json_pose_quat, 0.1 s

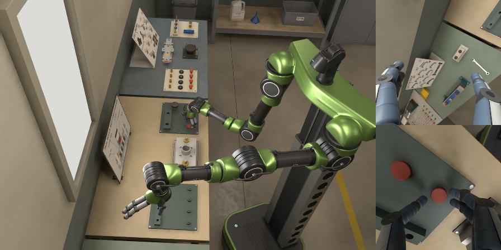R 349 -615 888, 0 0 -100, -30 95 0, 43, tips 0 -30 145, 12 29 146, -12 30 147. L 845 159 1351, 49 -4 -87, -87 -1 -49, 126, tips 0 75 145, 12 -74 147, -12 -74 147. Base. Camera 972 828 2561, -27 -63 -73, -93 35 4
{"right": {"position": [0.349, -0.615, 0.888], "rotation": [0.001, -0.150, 0.989, -0.001], "gripper": 0.043, "thumb": [0.000, -0.030, 0.145], "index": [0.012, 0.029, 0.146], "middle": [-0.012, 0.030, 0.147]}, "left": {"position": [0.845, 0.159, 1.351], "rotation": [0.168, -0.683, 0.684, -0.193], "gripper": 0.126, "thumb": [0.000, 0.075, 0.145], "index": [0.012, -0.074, 0.147], "middle": [-0.012, -0.074, 0.147]}, "base": [0.000, 0.000, 0.000]}

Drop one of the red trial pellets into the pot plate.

{"right": {"position": [0.349, -0.615, 0.876], "rotation": [0.000, -0.150, 0.989, 0.000]}, "left": {"rotation": [0.167, -0.683, 0.684, -0.193]}}
